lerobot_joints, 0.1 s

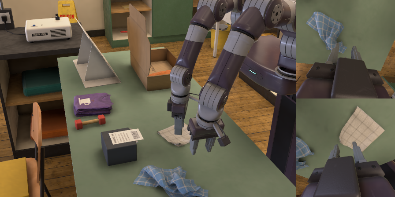R joints -36 54 25 66 -1 36 63, 444 84 71, -1 -2 -100, -45 -89 3, 43. L joints 27 42 22 80 20 46 -133, 462 333 152, -1 -28 -96, -100 1 1, 41. Torso joints 807. Base. Camera 847 1189 815, -22 -86 -47, -97 25 -1
{"right_j1.pos": -35.7, "right_j2.pos": 54.1, "right_j3.pos": 25.3, "right_j4.pos": 65.9, "right_j5.pos": -1.2, "right_j6.pos": 35.8, "right_j7.pos": 63.4, "right_grip.pos": 46, "left_j1.pos": 27.1, "left_j2.pos": 41.9, "left_j3.pos": 22.0, "left_j4.pos": 80.2, "left_j5.pos": 20.4, "left_j6.pos": 45.6, "left_j7.pos": -133.3, "left_grip.pos": 43, "t1.pos": 807.2, "forward.pos": 0.0, "left.pos": 0.0, "turn_left.pos": 0.0}

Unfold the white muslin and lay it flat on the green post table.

{"right_j1.pos": -34.7, "right_j2.pos": 50.0, "right_j3.pos": 27.3, "right_j4.pos": 70.1, "right_j5.pos": -1.0, "right_j6.pos": 33.4, "right_j7.pos": 62.2, "right_grip.pos": 46, "left_j1.pos": 27.1, "left_j2.pos": 41.9, "left_j3.pos": 22.0, "left_j4.pos": 80.2, "left_j5.pos": 20.3, "left_j6.pos": 45.6, "left_j7.pos": -133.2, "left_grip.pos": 43, "t1.pos": 807.2, "forward.pos": 0.1, "left.pos": -0.1, "turn_left.pos": 0.0}
